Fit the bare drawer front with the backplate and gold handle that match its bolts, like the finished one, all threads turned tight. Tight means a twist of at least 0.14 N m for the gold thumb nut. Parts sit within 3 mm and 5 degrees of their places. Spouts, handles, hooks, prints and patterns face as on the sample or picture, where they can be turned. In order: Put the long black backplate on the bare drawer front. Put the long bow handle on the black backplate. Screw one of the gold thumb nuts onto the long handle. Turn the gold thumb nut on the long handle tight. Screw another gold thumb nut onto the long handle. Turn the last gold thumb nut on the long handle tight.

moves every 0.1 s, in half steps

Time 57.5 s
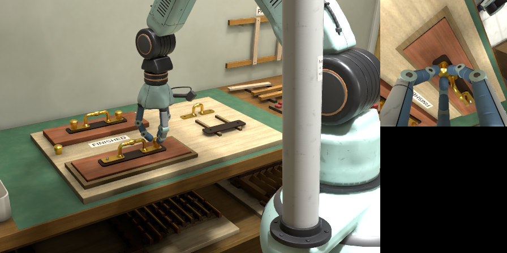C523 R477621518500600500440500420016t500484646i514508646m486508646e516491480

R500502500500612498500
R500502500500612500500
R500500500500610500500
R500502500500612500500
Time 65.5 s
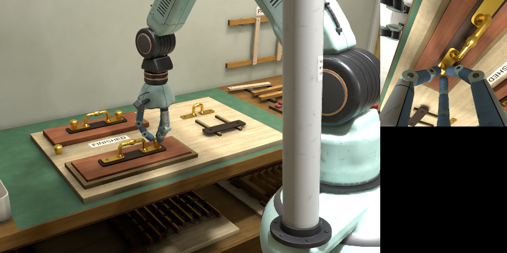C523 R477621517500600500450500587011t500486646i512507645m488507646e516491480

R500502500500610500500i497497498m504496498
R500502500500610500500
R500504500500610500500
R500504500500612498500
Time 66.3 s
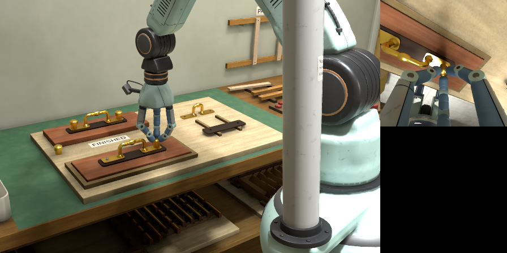C523 R477621517500600500590500543010t500486646i512506645m489507645e516491480

R500504500500612500500
R500504500502610500500
R500502500502610500500
R500502500500604500500
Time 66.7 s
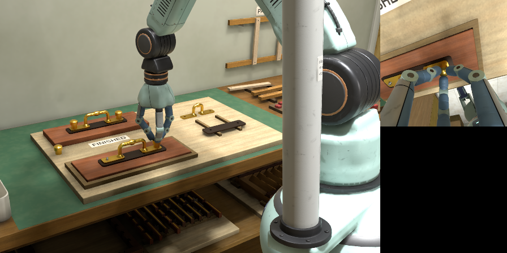C523 R477621517500600500593501463010t500486646i512506645m489507645e516491480

R500504500500564500500
R500504500500522498500
Ri496499499m502496499
hold
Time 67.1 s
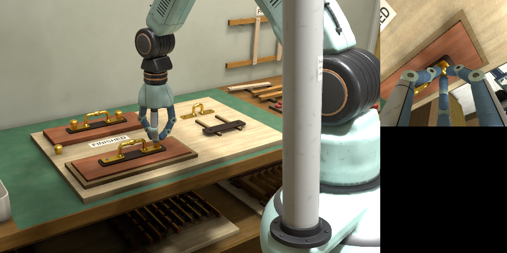C523 R477621517500600500584500445010t500486646i512506645m489506645e516491480

R500502500t500503498i497499499m502497499
R500498500t500501499i499500499m501499499
R500492500500492500500t500499500i501500500m499501500
R500494500500454502500t500496501i503501500m497502500
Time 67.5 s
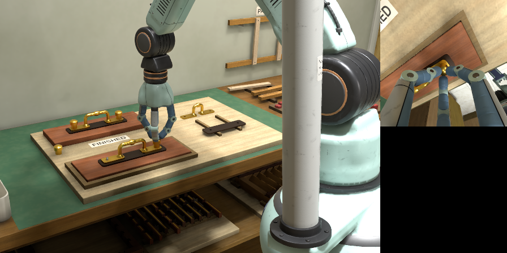C523 R477620517500600500587500451010t500487645i512506645m489506645e516490480

R500496500500412502500t500493501i505502501m495503501
R500500502500392500500i505503501m495503501
R500500500500390500500t500496500m496503501
R500500500498388500500
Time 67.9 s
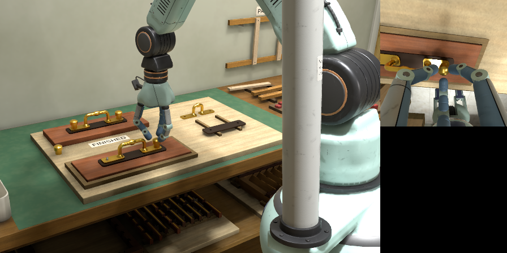C523 R477620517500600500596500528022t500480646i517509646m483509646e516490480

R500500500498388500500
R500500500500390500500i501501500
R500500500500390500500
R500500500500388500500
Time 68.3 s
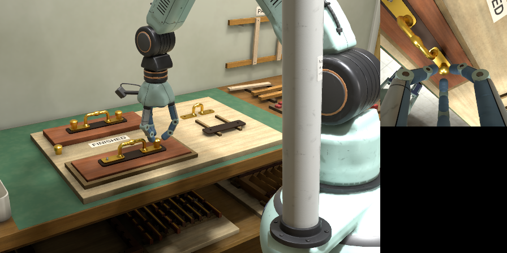C523 R477620517500600500544500590024t500480646i518510646m483510647e516490480

R500500500500390500500
R500500500498390500500
R500500500498388500500
R500500500500388500500
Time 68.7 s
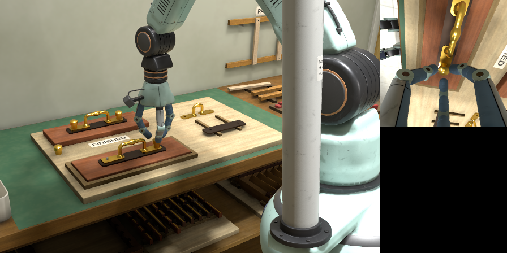C523 R477620517500600500463500593024t500480646i518510646m483510647e516490480

R500500500500388500500
R500500500498390500500
R500500500498390500500
R500500500500390500500
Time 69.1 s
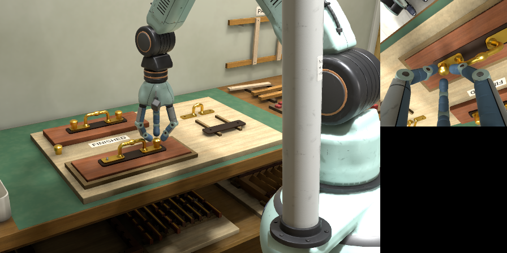C523 R477620517500600500407500535024t500480646i518510646m483510647e516490480

R500500500500388500500
R500500500500388500500
R500500500500388500500
R500500500498390500500
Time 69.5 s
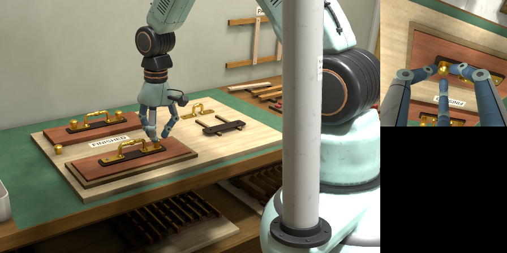C523 R477620517500600500411500455024t500480646i518510646m483510647e516490480

R500500500498388500500
R500500500500390500500
R500500500500390500500
R500500500500388500500
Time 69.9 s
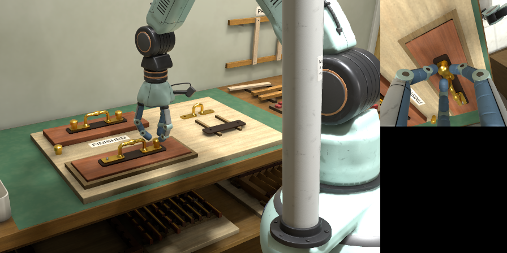C523 R477620517500600500474500404024t500480646i518510646m483510647e516490480

R500500500500388500500
R500500500498390500500
R500500500498396500500
R500504500500426502500
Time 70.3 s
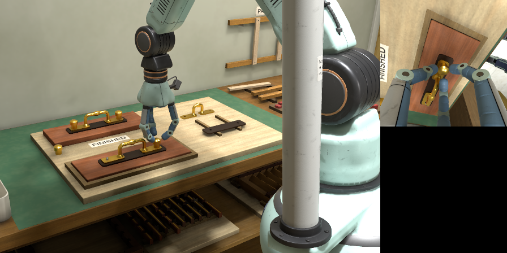C523 R477620517500600500549500413024t500480646i518510646m483510647e516490480

R500506500500458502500
R500504500500482500500
hold
hold
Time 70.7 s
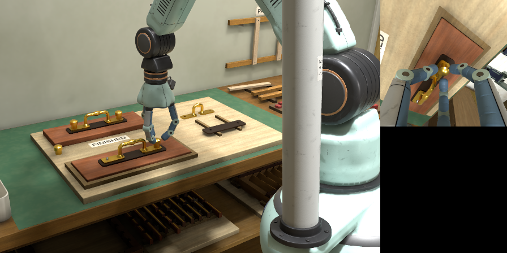C523 R477621517500600500559500420024t500480646i518510646m483510647e516491480

R500504500500514500500t500504500i497498500m504497500
R500506500500532500500
R500504500500562500500t500504500i496498500m504497500
R500500500500592500500t500504500i496498500m505497500
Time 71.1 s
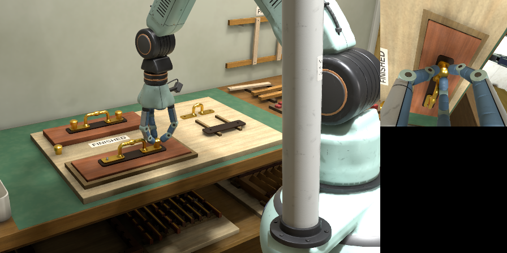C523 R476622517500600500529500404018t500483646i515508646m486508647e516491481

R500500500500608500500t500499500i496498500m500500499
R500502500500610500500t500502499i497499499m504498498
R502502500500612498500t500505497i494497496m507496495
R500500500500612498500
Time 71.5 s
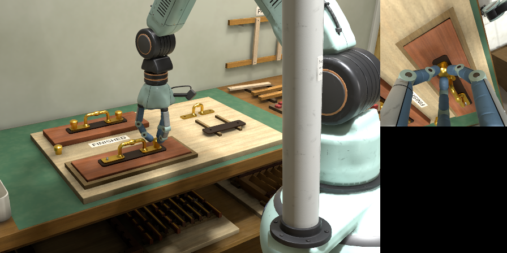C523 R477621517500600500449500414014t500485645i513507645m487508646e516491481

R500500500502610500500t500505498i495498497m507495496
R500502500502610500500i497499499m505495498
R500502500500612500500
R500502500500612500500
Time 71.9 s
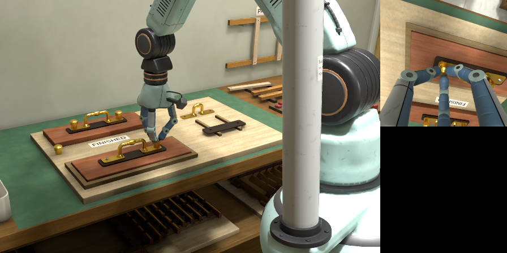C523 R476621517500600500402500480010t500487645i512506645m490507645e516491480

R502502500500612500500m503495498
R502502500500610500500i496500499
R502502500500610500500
R500502500500610500500
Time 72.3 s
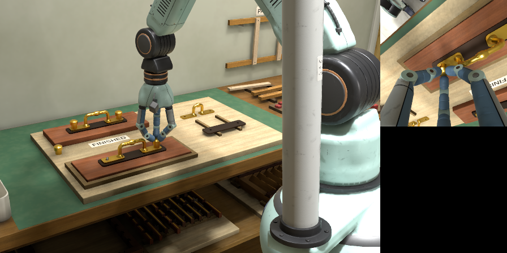C523 R476621518500600501413499550009t500487645i512506645m490507645e516491480

R500502498500610500500i496499499m504496498
R502504498500610500500
R502504498500612500500
R500504498500604500500i497499498
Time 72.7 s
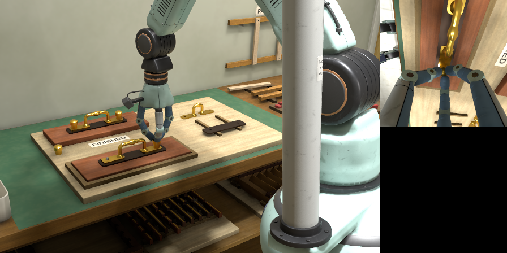C523 R477621518500600501487499599009t500488644i512505645m490509646e516491480

R500502498498566500500
hold
R500504498500504500500i495500498m504493497
Rt500502499i494499497m505493496
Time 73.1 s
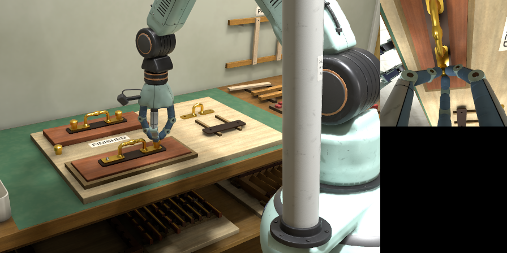C523 R477621518500600500507500600009t500488644i512505645m491509646e516491480

Rt500501500i496500499m503494498
R500502498m504494497
R500496498t500498501i499501500m500496499
R500492498500494500500t500493502i504504501m494500500
R500494500500466500500t500489502i508506501m490503501
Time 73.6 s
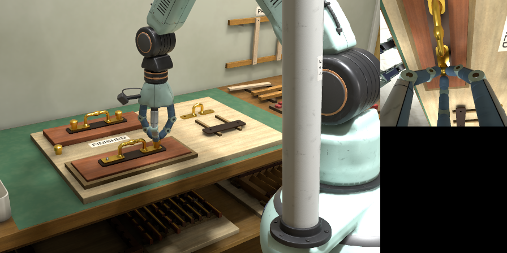C523 R477620517500600500502500600013t500484646i513507645m488508645e516490480

R500498500500436500500
R500500500498422500500i506504501
R500500500498422500500t500498500
R500512500500442500500
